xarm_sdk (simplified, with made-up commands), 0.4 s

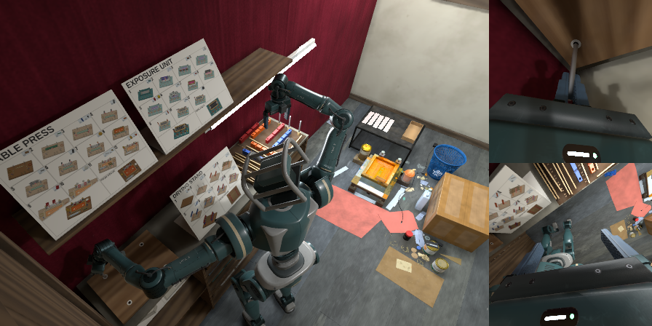R 372 -239 498, 0 0 -100, 0 -100 0, 110. L 367 745 110, 22 42 -88, -90 44 -1, 9. Base. Camera -474 488 1430, 56 -36 -74, -55 -83 -1
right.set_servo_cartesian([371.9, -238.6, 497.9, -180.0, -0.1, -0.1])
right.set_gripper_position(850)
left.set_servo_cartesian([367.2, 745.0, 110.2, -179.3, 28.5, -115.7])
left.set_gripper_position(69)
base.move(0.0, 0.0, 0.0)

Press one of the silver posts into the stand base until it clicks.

right.set_servo_cartesian([372.1, -238.1, 497.9, -180.0, 0.0, -0.1])
left.set_servo_cartesian([369.9, 745.5, 107.2, -179.5, 27.8, -115.8])
left.set_gripper_position(0)
base.move(0.0, -0.1, 0.0)
